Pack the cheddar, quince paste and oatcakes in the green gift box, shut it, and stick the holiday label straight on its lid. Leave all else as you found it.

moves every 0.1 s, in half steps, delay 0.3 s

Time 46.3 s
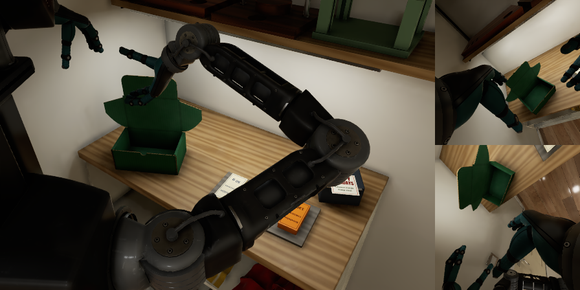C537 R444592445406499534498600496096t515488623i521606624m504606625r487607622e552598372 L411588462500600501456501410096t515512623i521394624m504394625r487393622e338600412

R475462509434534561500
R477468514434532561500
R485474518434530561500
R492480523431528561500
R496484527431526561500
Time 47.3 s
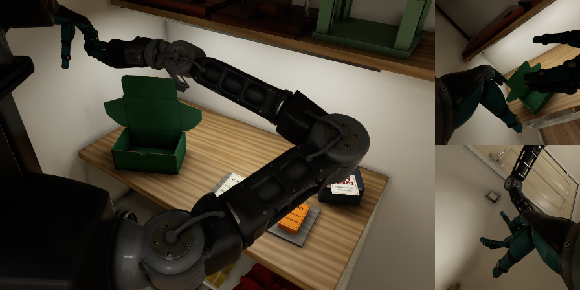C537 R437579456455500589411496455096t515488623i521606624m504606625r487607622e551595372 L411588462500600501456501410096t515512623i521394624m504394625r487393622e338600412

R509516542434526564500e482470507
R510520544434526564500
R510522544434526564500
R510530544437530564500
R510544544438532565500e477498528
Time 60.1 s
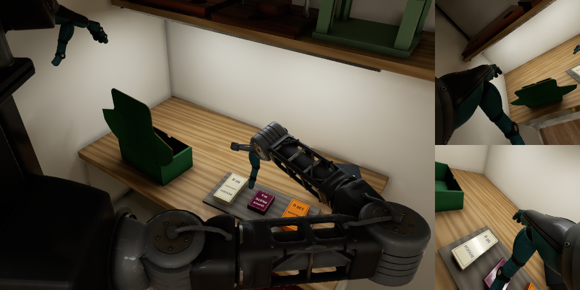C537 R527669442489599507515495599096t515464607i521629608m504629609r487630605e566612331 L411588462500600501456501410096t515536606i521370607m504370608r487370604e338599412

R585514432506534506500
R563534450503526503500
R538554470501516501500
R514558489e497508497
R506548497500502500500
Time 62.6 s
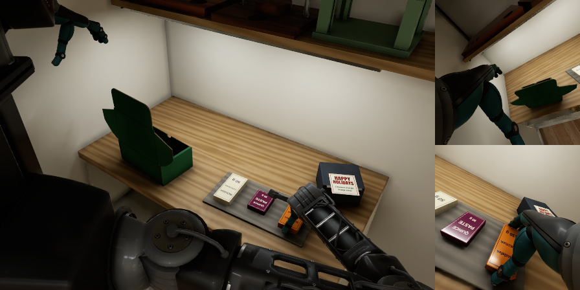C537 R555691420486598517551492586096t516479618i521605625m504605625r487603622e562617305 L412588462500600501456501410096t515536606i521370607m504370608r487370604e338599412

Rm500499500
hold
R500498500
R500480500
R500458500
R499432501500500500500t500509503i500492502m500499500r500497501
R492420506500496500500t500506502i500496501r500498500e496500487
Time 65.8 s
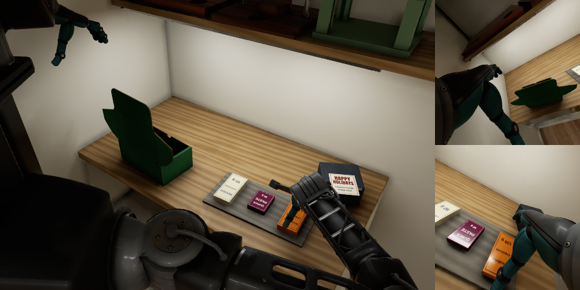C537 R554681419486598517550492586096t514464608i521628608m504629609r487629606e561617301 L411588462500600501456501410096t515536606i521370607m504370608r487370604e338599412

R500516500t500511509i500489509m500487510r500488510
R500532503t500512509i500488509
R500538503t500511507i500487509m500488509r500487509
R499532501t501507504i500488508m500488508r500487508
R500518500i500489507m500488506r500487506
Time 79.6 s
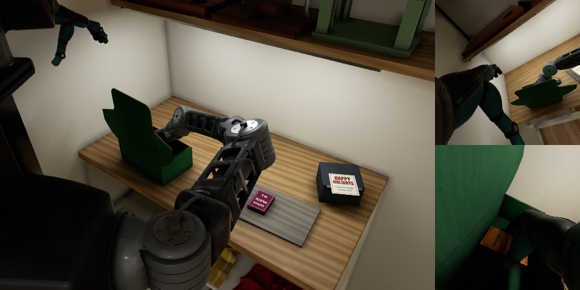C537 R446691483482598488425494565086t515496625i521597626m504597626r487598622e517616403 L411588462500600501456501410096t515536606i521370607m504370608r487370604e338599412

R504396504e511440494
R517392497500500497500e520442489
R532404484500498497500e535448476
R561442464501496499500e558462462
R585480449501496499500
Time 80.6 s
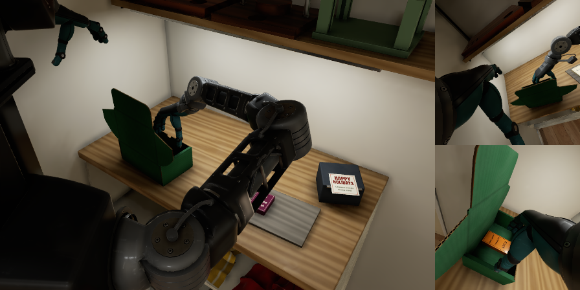C537 R462663475485598489423495564086t515496625i521597626m504597626r488598622e535600391 L412588462500600501456501410096t515536606i521370607m504370608r487370604e338599412

R600508439501494496500e558516422
R600508439500494497500e551514421
R599508440501494499500
R599508440503494497500
R600508439503496497500
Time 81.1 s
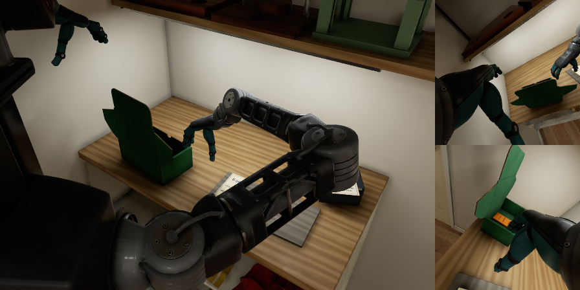C537 R488665459488599492420495559086t515496625i521597626m504597626r488598622e553602372 L411587462500600501456501410096t515536606i521370607m504370608r487370604e338599412

R599508437501496496500
R599508440501494496500
R595514442501494496500
R589524447503496497500
R562542463501496499500
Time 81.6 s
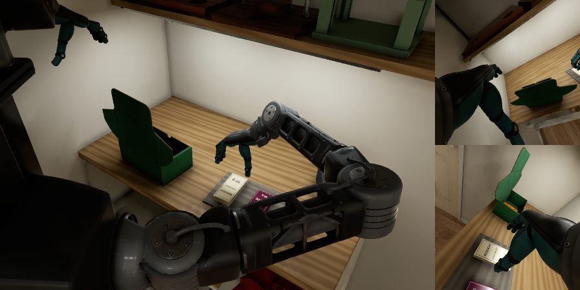C537 R514667443491599494417496556086t515496625i521597626m504597626r488598622e563607350 L411588462500600501456501410096t515536606i521370607m504370608r487370604e338599412

R532560481
R510562496
R501550499
R500528500
R500512500
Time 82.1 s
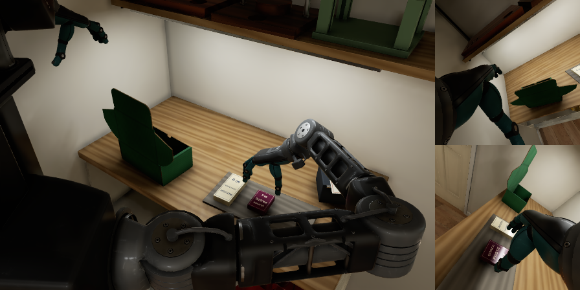C537 R532675432493600495415496552086t515496625i521597626m504597626r488598622e565612338 L412588462500600501456501410096t515536606i521370607m504370608r487370604e338599412

hold
hold
R501518499t500504500i500496500m500496500r500496500
R501534499500502500500t500511500i500489500m500489500r500489500
R500540497t500511500i500489500m500489500r500489500
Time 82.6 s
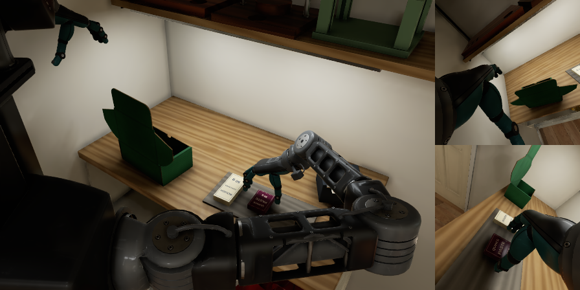C537 R532682432493600495415497552086t515496625i521597626m504597626r488598622e565612339 L411588462500600501456501410096t515536606i521370607m504370608r487370604e338599412

R499530499t500510500i500489500m500488500r500489500
R500516500t500510500i500489500m500488500r500489500
Rt500510500i500489500m500488500r500488500
R500500500t500509500i500494500m500498500r500494500
Rt500503499i500499499m500499499r500499500
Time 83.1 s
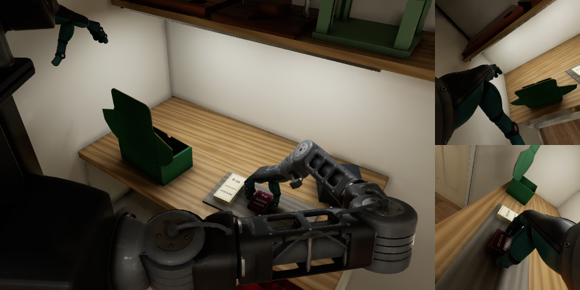C537 R532689431493600495415497553063t515507625i521585626m504585626r488586622e565613340 L411588462500600501456501410096t515536606i521370607m504370608r487370604e338599412

Rt500513498i500495499m501497498r500499499
Rt501521497i500490498m501493498r500497499
Rt501523497i500488499
Rt501524496i500486498m500491498
hold
Rt500524496
R501498501
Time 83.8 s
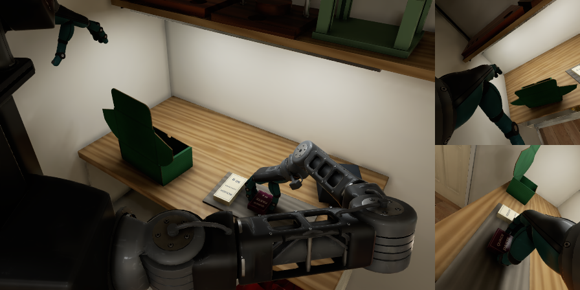C537 R532690432493600495415497553051t516512624i521578625m504578625r488578621e565613340 L411588462500600501456501410096t515536606i521370607m504370608r487370604e338599412

R501488501
R500472503
R500446503
R496424504
R476422516e500486503
R451434530e496480527 Le499498499
R425458547
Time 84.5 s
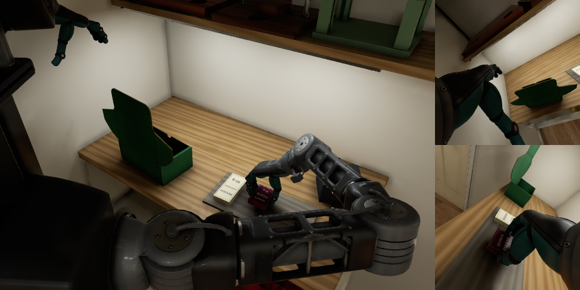C537 R532682432493600495415496553051t515512624i521578625m504578625r488578621e565613339 L411588462500600501456501410096t515536606i521370607m504370608r487370604e338599412

R413476554
R404488557
R404490557
R405490558e471476578
R407488557e465474578
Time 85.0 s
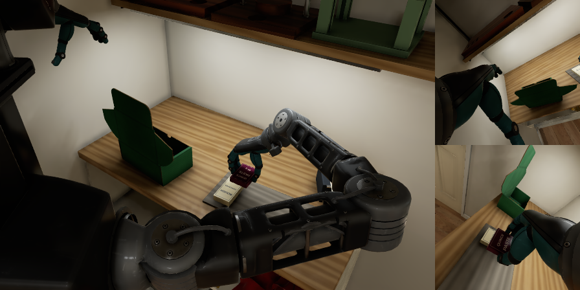C537 R517670442493600495415497553051t515512624i521578625m504578625r488578621e564608347 L412587462500600501456501410096t515536606i521370607m504370608r487370604e338599412

R405486558
R405488556
R405488558
R407488557500502500500e445484572
R407488557e438480571
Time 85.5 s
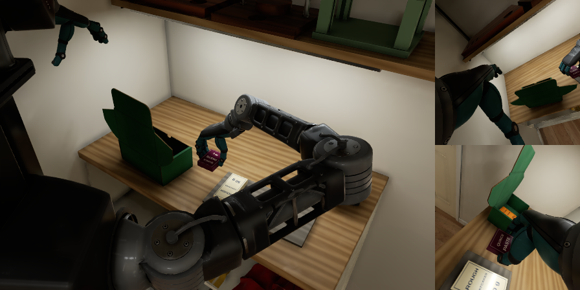C537 R492667457493600494415497553051t515512624i521578625m504578625r488578621e556603367 L412588462500600501456501410096t515536606i521370607m504370608r487370604e338599412

R405486558
R405488558
R404488557
R405488556e417498561
R411492553e417498553
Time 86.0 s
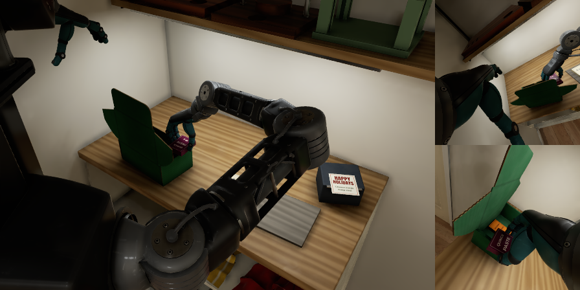C537 R468664471493600494416497554051t515512624i521578625m504578625r488578621e540600386 L412588462500600501456501410096t515536606i521370607m504370608r487370604e338599412

R435504540t499524496m500491499
R462516524
R486516509
hold
R500500500
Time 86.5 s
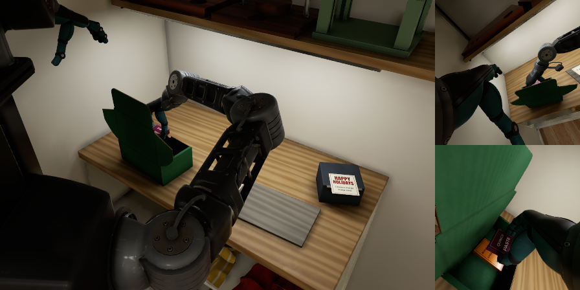C537 R448663483493600494416497554051t515512624i521578625m504578625r488578621e520600401 L411588462500600501456501410096t515536606i521370607m504370608r487370604e338599412

hold
R500502500
R500520500
R500544500
R500568500
R500576500e492532506
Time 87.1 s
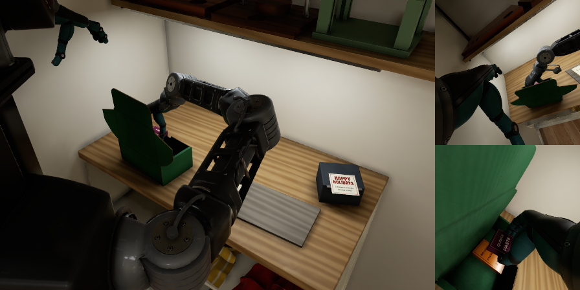C537 R446665484493600495416497554051t515512624i521578625m504578626r488578621e518602402 L412588462500600501456501410096t515536606i521370607m504370608r487370604e338599412

R500570500e490532507
R500552500e493526504
R500536500
R500522500
R499510501
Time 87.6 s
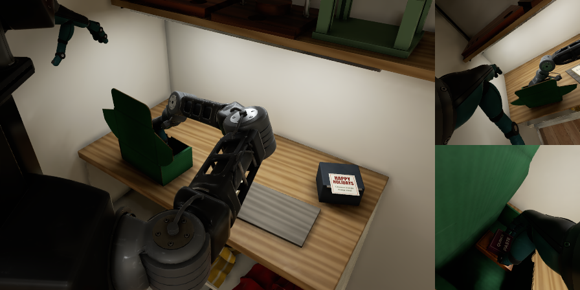C537 R446680484493600495416497554051t515512624i521578625m504578626r488578621e517609403 L411587462500600501456501410096t515536606i521370607m504370608r487370604e338599412

hold
hold
R501500501
Rt500519498i500490499m500494499r501498500
Rt500506500i500497500m500498500r500499500
Rt500499500i500501500m500501500r500501500
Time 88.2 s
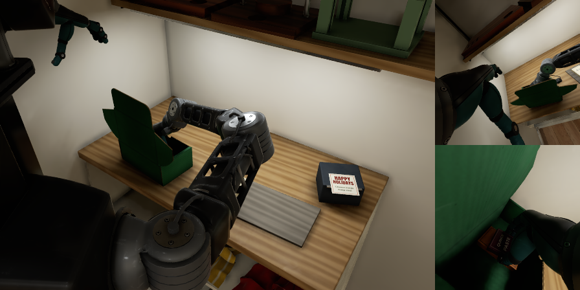C537 R446686484493600495416497554051t515512624i521578625m504578626r488578621e516612403 L411588462500600501456501410096t515536606i521370607m504370608r487370604e338599412

Rt500497500i500503500m500503500r500503500
Rt500496500i500505500m500505500r500506500
Rt500485499i500518499m500518499r500516500
Ri500517500r500516500
Rt500490500r500512500
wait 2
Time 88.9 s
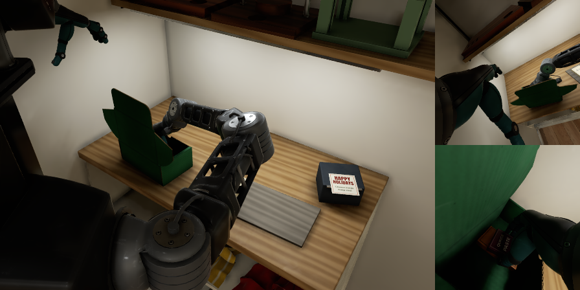C537 R446686485493600495416497554065t515506625i521585626m504585626r488586622e516612403 L412588462500600501456501410096t515536606i521370607m504370608r487370604e338599412

R500498500
hold
R500494500
R500474500t501501500
R500448500
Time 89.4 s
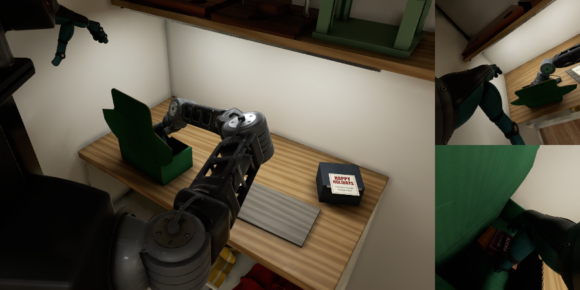C537 R446686484493600495416497554087t514496625i521598626m503597625r488597622e516612403 L411588462500600501456501410096t515536606i521370607m504370608r487370604e338599412

R501420501e510454493
R506406497e513444490
R525412483503500497500
R551436466507500496500
R576470452508500494500
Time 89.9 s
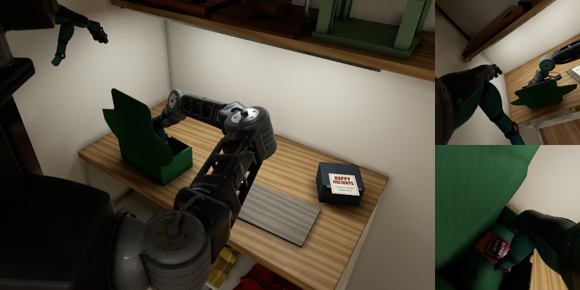C537 R446676484493600495416497554086t515497625i521598626m504597625r488597622e518607403 L411588462500600501456501410096t515536606i521370607m504370608r487370604e338599412

R587496446510500493500e583478439
R592510442510500493500e582484432
R592510442510500493500e577490428
R593512440510500493500e575498422
R593510440511498491500
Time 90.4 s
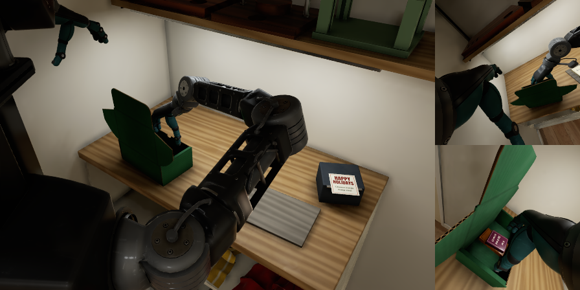C537 R460663476497600501416497554086t515497625i521598626m504597625r488597622e533597392 L412588462500600501456501410096t515536606i521370607m504370608r487370604e338599412

R593510440511498491500
R593510440510500493500
R593510443510500493500
R592514444510500493500
R585520446510500493500
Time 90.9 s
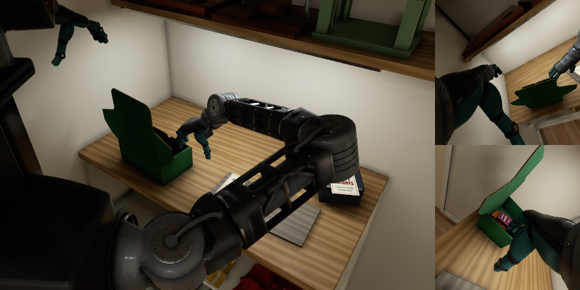C537 R484666461503599512415497553086t515497625i521598626m504597625r488597622e552597372 L411588462500600501456501410096t515536606i521370607m504370608r487370604e338599412

R576530452507500493500
R551548469506500494500
R524560487
R506558497
R501544499
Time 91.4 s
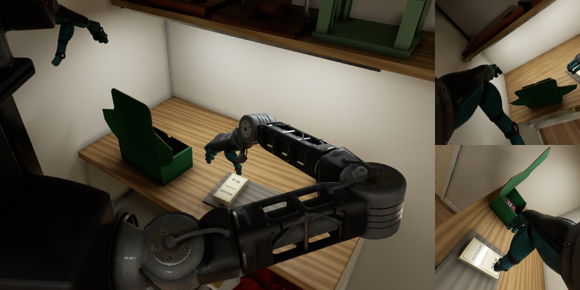C537 R507670447509597521415497553086t515497625i521598626m504597625r488597622e563606349 L412588462500600501456501410096t515536606i521370607m504370608r487370604e338599412

R500524500
R500510500
hold
hold
R499518499t500505500i500495500m500493500r500495500
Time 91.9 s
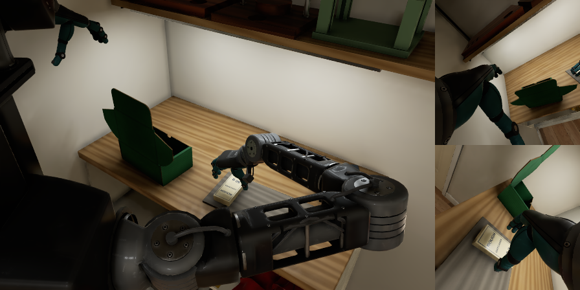C537 R510682446511597522415497553086t515497625i521598626m504597625r488597622e564609348 L411588462500600501456501410096t515536606i521370607m504370608r487370604e338599412

R499534499t500511500i500488500m500487500r500489500
R499540499t500511500r500489500
R501530501t500510500i500489500m500488501r500489500
R500518500t500510500i500489500m500488500r500488500
Rt500510500i500488500m500488500r500488500
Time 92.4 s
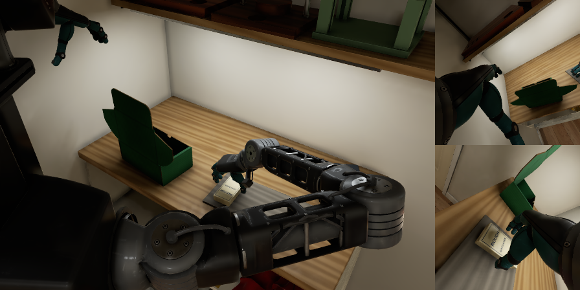C537 R510687445511597522415497553070t515504625i521590626m504588625r488590622e563609349 L411588462500600501456501410096t515536606i521370607m504370608r487370604e338599412

Rt500504500i500494500m500499500r500495500
Rt500507499i500499499m501499499
Rt500517498i500496499m501497499r500498499
Rt501524496i500491498m501494498
Rt500522497i499490499
Rt500524496i499486498m500490498
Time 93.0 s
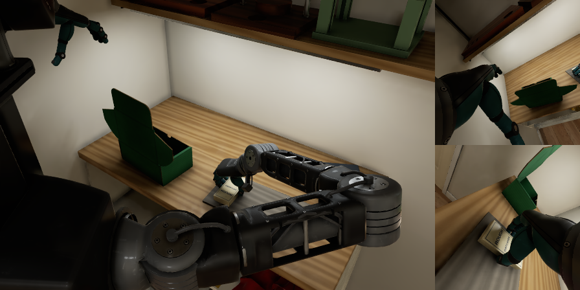C537 R510690446511597522415497553053t516510625i521578626m503578626r488577622e563610350 L411588462500600501456501410096t515536606i521370607m504370608r487370604e338599412

hold
Ri500486498
R501498501 L500502503t500496504i500506505m500506505r500505505
R501486501 L499514510494494497500t500488510i500512510m500512510r500511510
R501470501 L500530520489488494500r500511509
R499442501 L499546530482482490500t500490508i500511509m500511509r500512509
R494422503500496500500 L499556538477478489500t500494504i500512508m500512508r500512508
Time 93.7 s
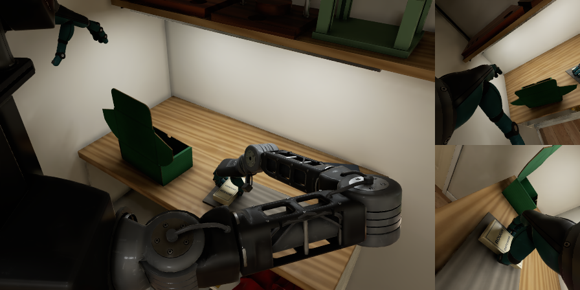C537 R510690445511597522415497553050t516513624i521578625m504578625r487578621e563610350 L411588462500600501456501410096t515536606i521370607m504370608r487370604e338599412

R475422517500486500500 L496560541477476489500t500496502i500512507m500512507r500512507
R451438530500474500500 L496560538477476489500t500496502m500506503r500506503
R432460540500464500500 L493560535477476489500t500495503m500504502r500504502
R428478544500460500500 L489560531476476487500t500493504
R427486546500460500500 L486560526476476487500t500498501i500501501
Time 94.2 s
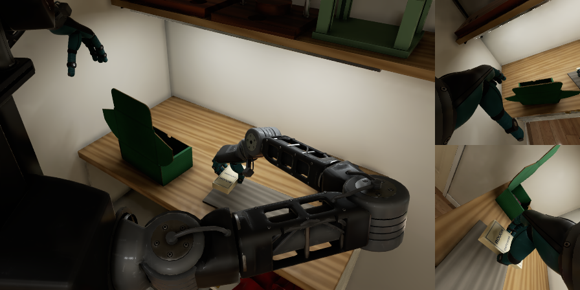C537 R508676447510597522413497549050t516513624i521578625m504578625r487578621e563608348 L411599469509599486470489405096t515522618i521390622m504390624r487389620e340605413

R425488547500460500500 L482562521477476489500t500488503i500509503m500506501
R427488546500460500500 L479560516477476489500t500497501i500501500m500500499
R427488546500460500500e444500585 L477560511477476489500t500491503i500503501m500502500
R427486546500460500500e437500584 L476560510476478487500t500502500i500494498m500497500
R425486547500460500500e431500578 L476560510477478489500
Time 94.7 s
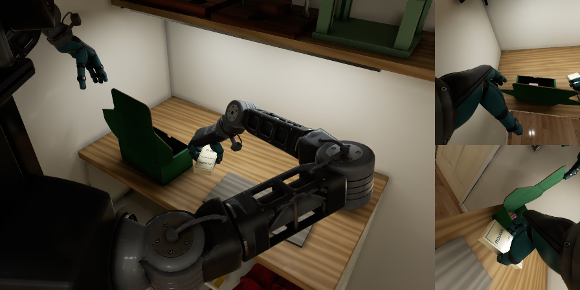C537 R490669458502597524402498518050t516513624i521578625m504578625r487578621e555605368 L409614476524592469488471405096t515514622i521396625m504395626r487393622e340613413

R425488547500462500500t499524495i500487498e423508578 L477552506479480490500
R424488546500462500500e414508575 L483538503484484493500
R425488547501460501500e406508570 L490520501
R425488547501460501500 L497508503499496499500
R427486548501460499500
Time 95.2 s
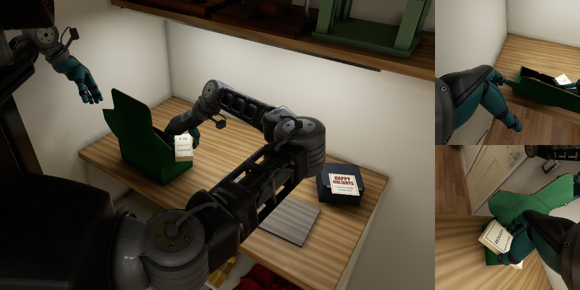C537 R472666468494597523401498486050t516513624i521578625m504578625r487578621e538606389 L404628478539582459502455411096t515511623i521396625m504394626r487393622e337621412

R428488544501462499500 L500498500500500500500
R445504533501472499500
R468518521500484500500
R489516511500492500500
hold
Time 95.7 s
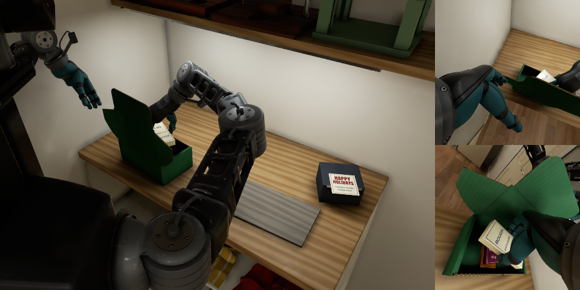C537 R451662481485597519414497449050t515513624i521578625m504578625r487578621e510609406 L403631478544579457506450414096t515512623i521396625m504394626r487393622e337623411

R500498503501500499500
hold
R500500500
hold
hold
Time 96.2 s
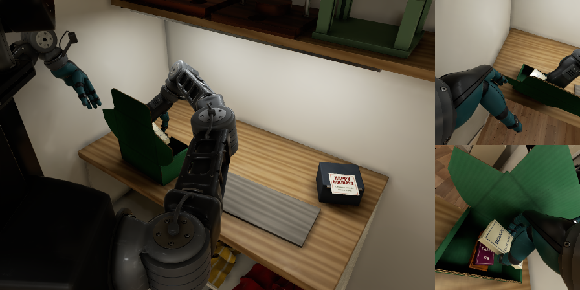C537 R447665484484597518419497442050t515513624i521578625m504578625r487578621e498612409 L403631478543579457505450414096t515512623i521396625m504394626r487393622e337623411

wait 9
R500520500 L500514503
R501542499 L500530503
R500562497e493526501 L500548503
R500566497e489526503 L500554503
R500556500 L500552506
